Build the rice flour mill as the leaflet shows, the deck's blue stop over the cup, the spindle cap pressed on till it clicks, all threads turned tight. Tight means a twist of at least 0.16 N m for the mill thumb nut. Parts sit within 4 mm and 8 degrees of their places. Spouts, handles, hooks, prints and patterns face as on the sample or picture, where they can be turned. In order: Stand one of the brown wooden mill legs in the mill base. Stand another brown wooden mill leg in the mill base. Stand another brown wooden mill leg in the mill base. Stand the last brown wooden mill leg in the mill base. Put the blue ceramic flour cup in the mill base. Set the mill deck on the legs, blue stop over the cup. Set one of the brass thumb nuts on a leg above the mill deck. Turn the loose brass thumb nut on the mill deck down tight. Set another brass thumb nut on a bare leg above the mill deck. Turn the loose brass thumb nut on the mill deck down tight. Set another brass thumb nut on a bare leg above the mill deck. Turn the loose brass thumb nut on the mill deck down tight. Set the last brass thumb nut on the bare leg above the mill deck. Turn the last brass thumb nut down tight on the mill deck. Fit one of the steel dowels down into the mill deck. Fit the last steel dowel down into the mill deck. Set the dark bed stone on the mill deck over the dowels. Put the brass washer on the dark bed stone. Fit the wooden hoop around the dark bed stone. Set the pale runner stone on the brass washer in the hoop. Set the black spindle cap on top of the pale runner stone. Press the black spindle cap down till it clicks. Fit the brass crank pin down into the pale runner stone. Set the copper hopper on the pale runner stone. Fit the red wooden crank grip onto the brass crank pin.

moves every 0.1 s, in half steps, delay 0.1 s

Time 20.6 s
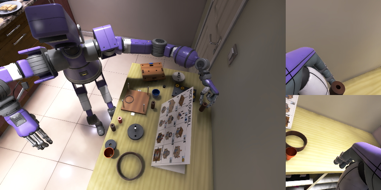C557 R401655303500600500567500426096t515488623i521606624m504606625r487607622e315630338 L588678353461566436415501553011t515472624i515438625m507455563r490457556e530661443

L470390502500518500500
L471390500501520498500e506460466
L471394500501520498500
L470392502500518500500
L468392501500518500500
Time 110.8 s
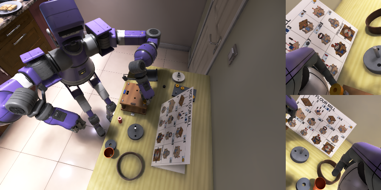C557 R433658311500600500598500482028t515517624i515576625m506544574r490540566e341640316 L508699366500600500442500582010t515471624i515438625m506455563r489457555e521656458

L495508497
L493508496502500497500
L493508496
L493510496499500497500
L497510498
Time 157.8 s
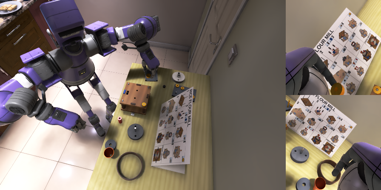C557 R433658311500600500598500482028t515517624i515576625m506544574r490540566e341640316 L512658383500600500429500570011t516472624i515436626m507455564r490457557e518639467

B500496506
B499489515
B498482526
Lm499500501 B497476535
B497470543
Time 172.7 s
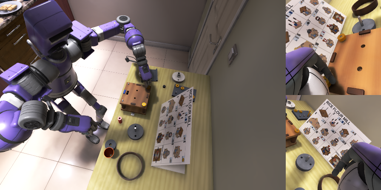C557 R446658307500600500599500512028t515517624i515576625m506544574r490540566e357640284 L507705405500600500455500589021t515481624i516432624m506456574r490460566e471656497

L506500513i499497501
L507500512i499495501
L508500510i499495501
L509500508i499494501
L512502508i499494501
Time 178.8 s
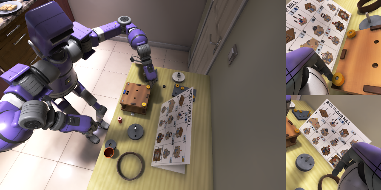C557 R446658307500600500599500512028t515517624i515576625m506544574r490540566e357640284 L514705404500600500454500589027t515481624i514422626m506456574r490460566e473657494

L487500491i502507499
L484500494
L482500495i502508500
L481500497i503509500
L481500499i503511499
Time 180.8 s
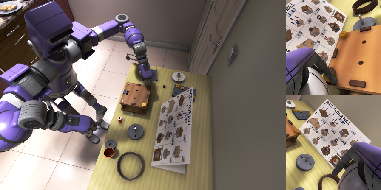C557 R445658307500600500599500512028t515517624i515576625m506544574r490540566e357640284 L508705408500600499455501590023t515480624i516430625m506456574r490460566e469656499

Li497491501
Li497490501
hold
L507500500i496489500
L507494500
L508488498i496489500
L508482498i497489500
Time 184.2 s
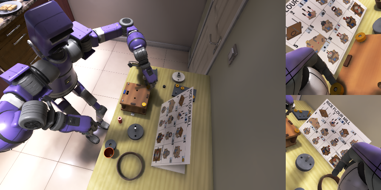C557 R446658307500600500599500512028t515517624i515576625m506544574r490540566e357640284 L514705399500600500438500578009t516470623i517437624m506456572r490460564e477657490

Lt504462481i506538479m500500497r500500497
Li507538479m500500497
Lm500500497r500500497
Lm500500497
L498500499500508500500m500500497r500499497
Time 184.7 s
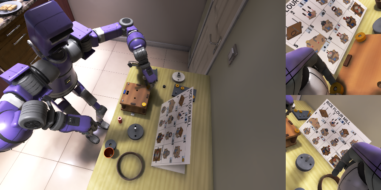C557 R446658307500600500599500512028t515517624i515576625m506544574r490540566e357640284 L514705399500600500438500578008t516469623i516437624m507456568r490459559e477657490

L500500500500524500500
L501500498500534500500m500500497r500499498
L501500498500538500500
L499500497500538500500
L498500496499540502500t504464482m500499499r500498499
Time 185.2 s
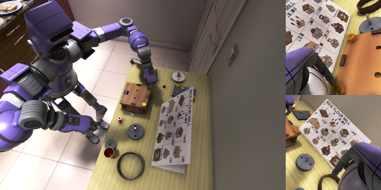C557 R446658307500600500599500512028t515517624i515576625m506544574r490540566e357640284 L515705399500600500458500591006t515468622i515437624m507456563r490458556e476657490

L495498497499532502500
hold
hold
hold
L488500497502518501500
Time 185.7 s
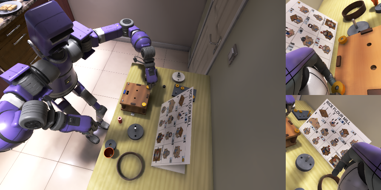C557 R446658307500600500599500512028t515517624i515576625m506544574r490540566e357640284 L515705399500600500474500597007t516468623i515437624m507455563r490456555e477658489

L482500495502530501500
L482500495502524501500
hold
L482500498501504503500
hold
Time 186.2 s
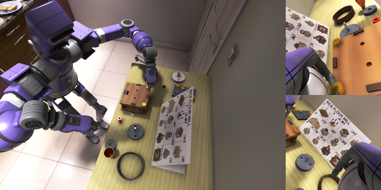C557 R446658307499600500599501512028t515517624i515576625m506544574r490540566e357640284 L515705399501600500487500599007t514468622i515437624m507455563r490456555e478658488

hold
L482500498501518503500
L482500498501532503500e508498488
L482500498501526503500
hold
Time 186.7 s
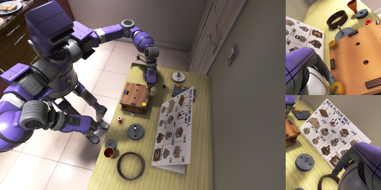C557 R446658307499600500599501512028t515517624i515576625m506544574r490540566e357640284 L515705399501600500501500600007t514468622i515437624m507455563r490456555e479658486

hold
L481500499503518502500
L481500499503532502500
L481500499501526503500
hold
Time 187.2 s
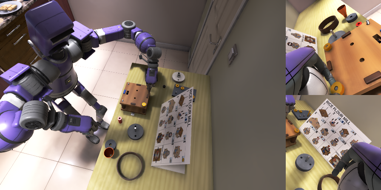C557 R446658306499600500599501512028t515517624i515576625m506544574r490540566e357640284 L515705399501600500514500599007t515468623i515436624m507455563r490456555e480659484

hold
L480500501
L480500501502506504500
L482500502503520502500
L482500502503532502500
L482500502502526504500
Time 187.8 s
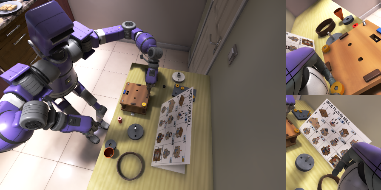C557 R446658306499600500599501512028t515517624i515576625m506544574r490540566e357640284 L515705399501600500522500598007t515468623i515436624m507455563r490456555e481659482

hold
Lt508463481i508538479
hold
L493500500502504501500
L494500501502516501500
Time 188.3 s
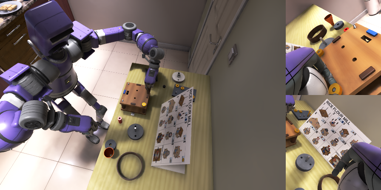C557 R446658307500600500599500512028t515517624i515576625m506544574r490540566e357640284 L514705399500600500530500595007t512468623i515437624m507455563r490456555e482660481

L494500501502530501500
L494500501502538501500
L494500501502538501500
L494500501502524501500
hold
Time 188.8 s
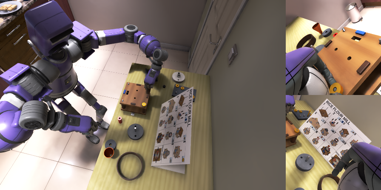C557 R446658306500600500599500512028t515517624i515576625m506544574r490540566e357640284 L514705399500600500554500584008t518468623i515437624m507455563r490456555e485661474

hold
L493500503502516501500e507496486
L494500501502532501500
L494500501502540501500
L494500501502538501500t500464481
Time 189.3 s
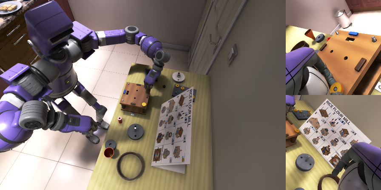C557 R446658306500600500599500512028t515517624i515576625m506544574r490540566e357640284 L514705398500600500563500578007t520468623i515437624m507455563r490456555e486661471

L493500503502524501500
Lt496464481
hold
hold
L497498501500500500500t494464481
hold
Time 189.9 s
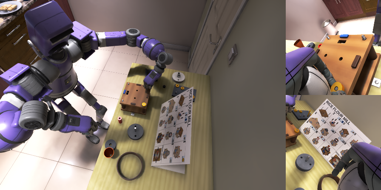C557 R446658306500600500599500512028t515517624i515576625m506544574r490540566e357640284 L515705398500600499575500566007t524468623i515437624m507455563r490456555e488661467

hold
Lt493464481i508538478
L500500500500500500500
Lt492464481
hold
Lt491464481
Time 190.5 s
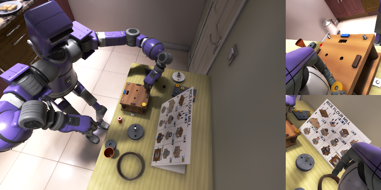C557 R446658307500600500599500512028t515517624i515576625m506544574r490540566e357640284 L515705398500600498574501567007t524468623i516437624m507455563r490456555e488661467

Lt493474489i505529487
Lt497492498i502509498
Lt500501500i500499500
Lt500501500i500499500
Lt499501500i500498500
Lt499502500i500498500
Lt497508500i500494500m500501502r500501502
Lt493512500i500491500m500501506r500501505
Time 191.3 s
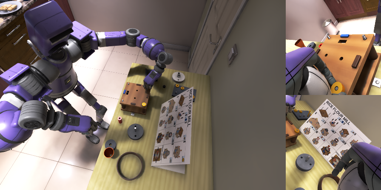C557 R446658307500600500599500512028t515517624i515576625m506544574r490540566e357640284 L515705398500600498575501566015t523473623i515432625m507455563r490457556e488661467

Lt493508501i500494500r500501505
Lt495503501m500500506r500501505
L497500501t497500501m500500506r500501505
L496500502503502499500r500502504
L494500506504504501500r500501503
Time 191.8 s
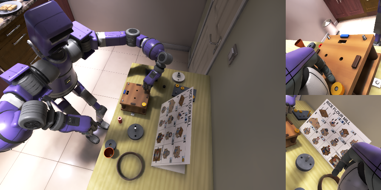C557 R446658307500600500599500512028t515517624i515576625m506544574r490540566e357640284 L514705398500600499575501566025t516481624i515426625m507456572r490459564e488661467

hold
L497500501502502501500m500500501r500500501
hold
hold
L502500501500498500500
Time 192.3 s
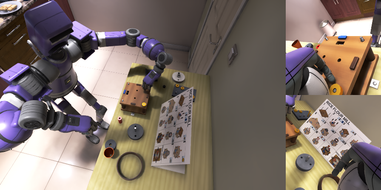C557 R446658307500600500599500512028t515517624i515576625m506544574r490540566e357640284 L514705399500600501576500565025t516481624i515426625m507456574r490460566e488661466

L502500501500488500500
L500500500500478500500
L500500500500470500500
L500500500500466500500
L500500500498462499500
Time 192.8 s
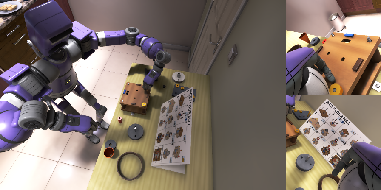C557 R446658307500600500599500512028t515517624i515576625m506544574r490540566e357640284 L514705399500600501564499577025t516481624i515426625m507456574r490460566e487661470

L500500500498462499500
L499500502500462500500
L502500501500462500500
L500500500500462500500e486488532
L500500500500464500500
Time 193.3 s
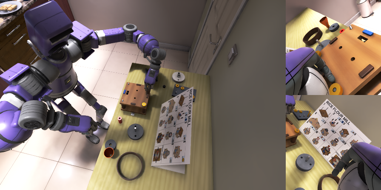C557 R446658307500600500599500512028t515517624i515576625m506544574r490540566e357640284 L514705399500600501530499595025t515481624i515426625m507456574r490460566e482660480

L500500500500464500500i500500501
L502500501498462499500
L500500500498462499500
L500500500500464500500
L500502500500462500500
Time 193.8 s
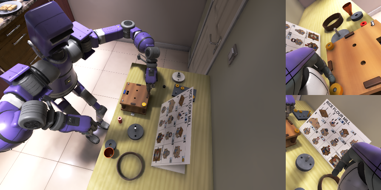C557 R446658307500600500599500512028t515517624i515576625m506544574r490540566e357640284 L514705399500600501496499600025t515481624i515426626m507456574r490460566e479659486

L502502501500462500500
L502502501500462500500
L502502501500462500500i499499499
L500502500500462500500
L500500500500462500500
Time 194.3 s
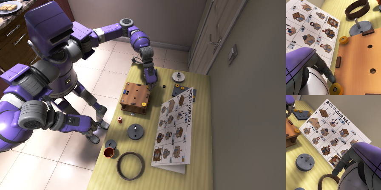C557 R446658307500600500599500512028t515517624i515576625m506544574r490540566e357640284 L514705399500600500462500593025t515481624i515426625m507456574r490460566e477658490

L500500500500464500500
L500500500500466500500
L500500500500474500500e501490498
L500500500500480500500
hold
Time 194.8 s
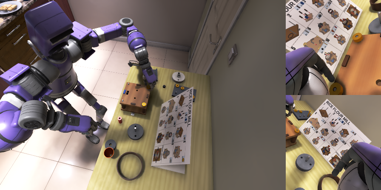C557 R446658307500600500599500512028t515517624i515576625m506544574r490540566e357640284 L514705399500600500439500579025t515481624i514425625m507456574r490460566e477657490

L500502500502496501500
hold
hold
Lt500497500i501501501
Lt500495500i501504501
Li500504500
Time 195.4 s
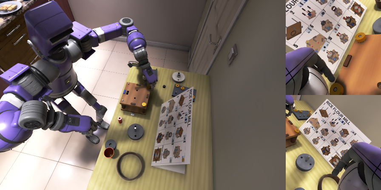C557 R446658307500600500599500512028t515517624i515576625m506544574r490540566e357640284 L514705399500600501437499578023t515479624i515426625m507456574r490460566e477657490

Lt500495500i500506500
Lt500496500i500506500
Lt500496500i500505500
Lt500496500i500501500
Lt499495500
Lt499495500
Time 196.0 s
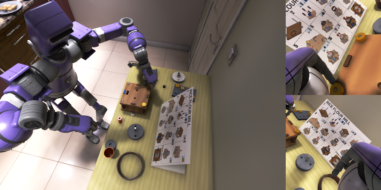C557 R446658307500600500599500512028t515517624i515576625m506544574r490540566e357640284 L514705399500600501437499578013t515471625i515431626m507456574r490460566e477657490

Lt500492498i501510498
Lt502476491i504527491m500500497r500500498
Lt505462481i508541480r500500497
Lt505462481i508540480m500500497r500500497
Lt505460478i509543476m500500497r500500497
Lt504461479m500500497r500500497
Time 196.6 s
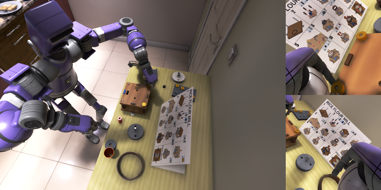C557 R446658307500600500599500512028t515517624i515576625m506544574r490540566e357640284 L515705400500600501437500578008t516467624i515433626m507456570r490459562e477657490

Lm500500497r500500497
Lm500500497r500500497
L496500492500504500500
L494500491500518500500m500500497r500499497
L491500489499530502500
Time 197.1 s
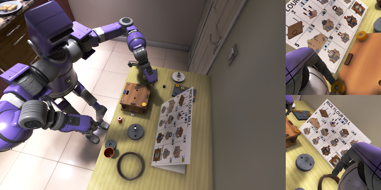C557 R446658307500600500599500512028t515517624i515576625m506544574r490540566e357640284 L515705400501600501440500580007t516466623i515433626m507456566r490459558e476657490

L489500488501524503500m500500497
L487498487501512503500t504462479m500499498r500499499
hold
hold
L486500486499520504500
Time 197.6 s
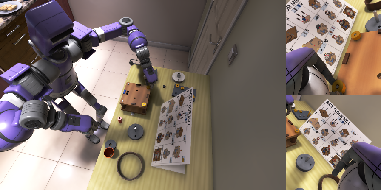C557 R446658307500600500599500512028t515517624i515576625m506544574r490540566e357640284 L515705400501600501447500585007t518466623i515433626m507455563r490458556e476657491

L483500486499534504500
L481500485499528504500
Lt501463479r500499500
hold
L479500484499508504500
hold
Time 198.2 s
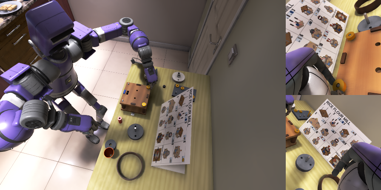C557 R446658307499600500599501512028t515517624i515576625m506544574r490540566e357640284 L516705400502600501458500591007t521465623i514433626m507455563r490457556e476657491

hold
L497498498500500500500
hold
hold
hold
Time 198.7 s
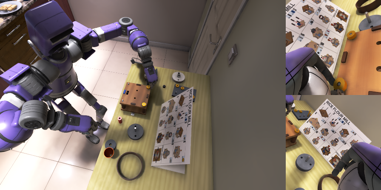C557 R445658307500600500599500512028t515517624i515576625m506544574r490540566e357640284 L516705401503600501457501590004t522464622i515434625m507455563r490457556e476657491

hold
L498500499500500500500
hold
Lt501465480i509542476
Lt506475486i506528483
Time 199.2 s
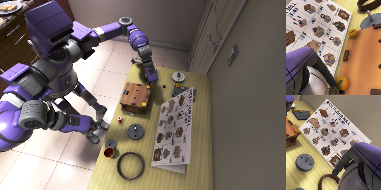C557 R446658307500600500599500512028t515517624i515576625m506544574r490540566e357640284 L517706402504600500457501590000t514453618i517449621m507455563r490457556e475657492

hold
Lt508480489i505524485
Lt506497499i502508496m499501504r500502504
Lt505521505i499485503m499501509r500501506
Lt504530505i498475504m500501506r500502508
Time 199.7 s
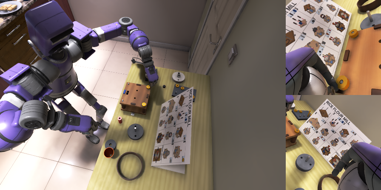C557 R446658307500600500599500512028t515517624i515576625m506544574r490540566e357640284 L517705402504600501457501590000t510452618i518449622m507456564r490457557e475657492

Li498475504m500500503r500502507
Li498472505m500500502r500501504
Lt501504501i498471504
Li498468503m500500502
Li499481500m500500502
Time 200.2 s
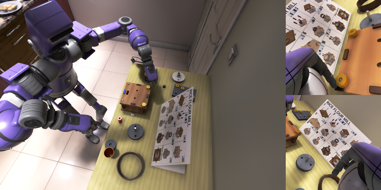C557 R446658307500600500599500512028t515517624i515576625m506544574r490540566e357640284 L516705402503600500457501590023t514482623i516431626m506456572r490460566e475657492

Li500504500m500500502
Li500511500
Li500510500m500500501
Lt500499500i500505499
hold
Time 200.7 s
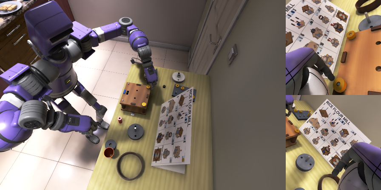C557 R446658307500600500599500512028t515517624i515576625m506544574r490540566e357640284 L516706401503600501458501591027t515482624i515423626m506457574r490460566e476657491

L496498495501502503500i500502499
L487496484500502507500i500501500
L483496479500502507500
L490498486
hold
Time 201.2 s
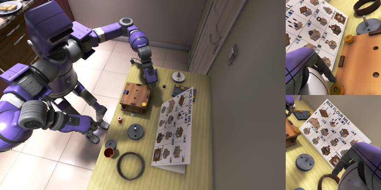C557 R446658307500600500599500512028t515517624i515576625m506544574r490540566e357640284 L514705398499600501459499591025t515481624i515425625m506457574r490460566e477657490

hold
hold
hold
L500486500
L503474502499498502500
L511474505497490501500
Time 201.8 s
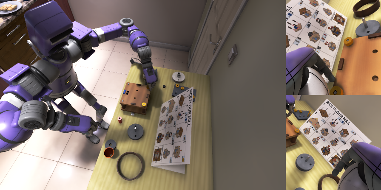C557 R446658307500600500599500512028t515517624i515576625m506544574r490540566e357640284 L513702398499600500458499591025t515481624i515425625m506457574r490460566e477657489

L522482510494482501500
L530494516493474503500
L539506521493468503500
L542512521493464503500
L542514521492464502500
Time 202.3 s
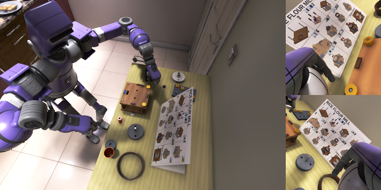C557 R446658307500600500599500512028t515517624i515576625m506544574r490540566e357640284 L522701402497600494437503578025t515481624i515425625m506457574r490460566e476657491

L542514521491464503500
L542512521492464504500
L542512521493466503500
L542514521492464502500
L542514521492464502500
